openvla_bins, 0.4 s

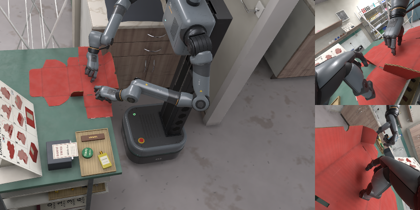R -398 -177 1992, -48 61 63, 25 78 -57, 42, tips 14 8 124, 27 89 125, 6 44 74, -13 40 65. L -307 -41 1855, -52 38 76, 82 48 32, 29, tips 17 -15 108, 27 -77 109, 6 -44 75, -13 -40 67. Base. Camera 1580, 20 -57 -79

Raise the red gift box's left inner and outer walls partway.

128 128 128 128 128 128 131 128 128 128 128 128 128 128 128 128 128 128 128 174 174 138 125 111 141 77 128 128 128 128 128 128 128 128 128 128 128 128 128 128 128
